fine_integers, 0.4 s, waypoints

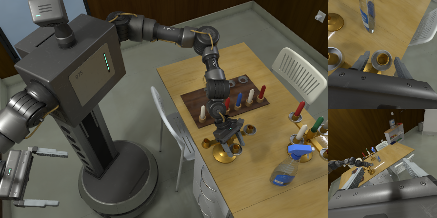R 391 -399 579, 80 52 -30, 49 -86 -16, 110. L 701 145 159, 61 -19 -77, -30 -95 0, 70. Camera 792 -488 1195, -36 51 -78, 86 51 -6
39094,-39854,57875,-21916,-4465,-15297,11000,70110,14454,15897,28261,-4420,10221,6970

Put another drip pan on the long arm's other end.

39100,-39845,57882,-21922,-4455,-15302,11000,69908,14993,18871,28256,-4408,10247,6970
